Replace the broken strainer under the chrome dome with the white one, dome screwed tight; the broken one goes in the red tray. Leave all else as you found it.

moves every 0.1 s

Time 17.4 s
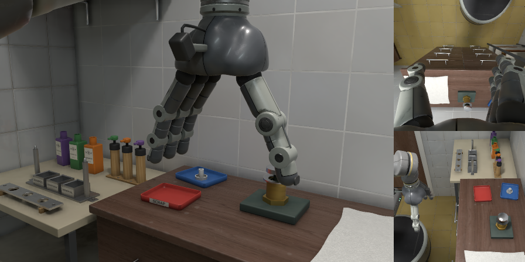C514 R509539360500600500418500558152t500408676i530590678m500590678r470590678e445509296

hold
R500498500
R500492500e500492500
R500485500e500484499
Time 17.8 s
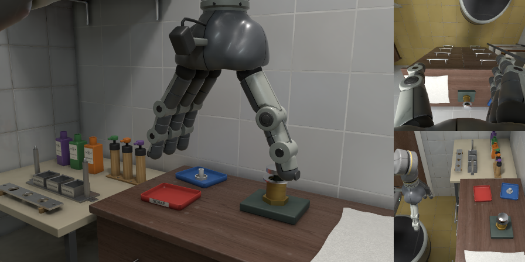C514 R509536360500600500418500558152t500408676i530590678m500590678r470590678e444508296

R500479500e500479500
R500475500e499478503
R500475500e499478503
R500477500e499479502
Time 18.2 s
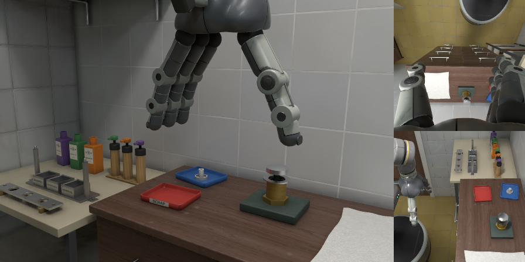C514 R509525360500600500418500557152t500408676i530590678m500590678r470590678e444498297

R500479500e500480501
R500481500e500480500
R500480500e500480500
R500480500e500480500
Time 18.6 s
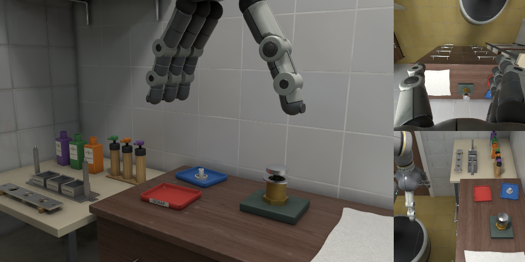C514 R509516360500600500418500558152t500408676i530590678m500590678r470590678e444489297

R499481500e500480499
R500481500e500480499
R500484500e502481497
R500491500e502487495
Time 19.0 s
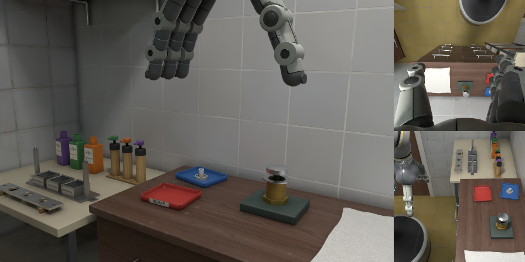C514 R508509360500600500418500557152t500408676i530590678m500590678r470590678e444481297

Re501495497
hold
hold
hold
R500499500
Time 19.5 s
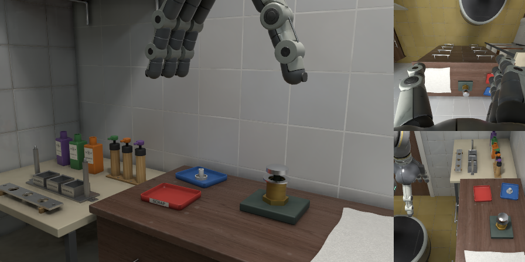C514 R509509360500600500418500558152t500408676i530590678m500590678r470590678e444480296

B503500500
B512500500
B526500500
B540500500
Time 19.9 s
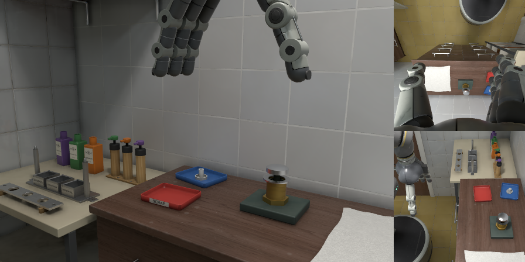C514 R511508364500600500418500558152t500408676i530590678m500590678r470590678e448479301

B550500500
B556500500
B558500500
B556500500
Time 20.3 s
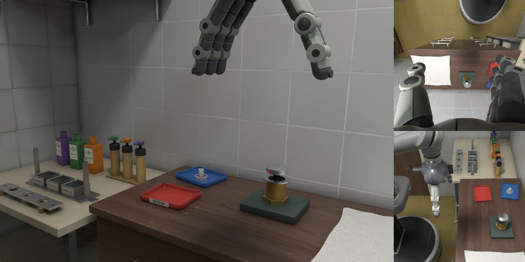C514 R525509384500600500418500558152t500408676i530590678m500590678r470590678e461480320

B549500500
B540500500
B527500500
B513500500
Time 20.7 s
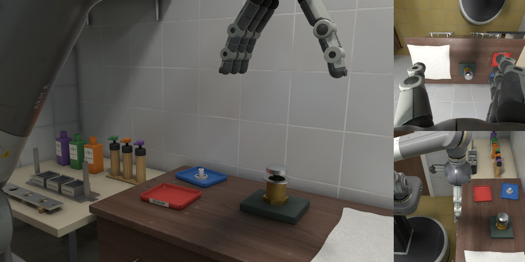C514 R536509399500600500418500558152t500408676i530590678m500590678r470590678e472479335

hold
hold
hold
hold
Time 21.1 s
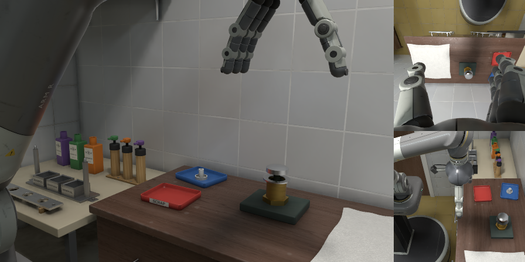C514 R536509399500600500418500558152t500408676i530590678m500590678r470590678e472479335

hold
R503509510500515500500t500502500i500498500m500498500r500498500
R506519522500529500500t500511500i500489500m500489500r500489500
R507524527500534500500t500512500i500488500m500488500r500488500e519512507
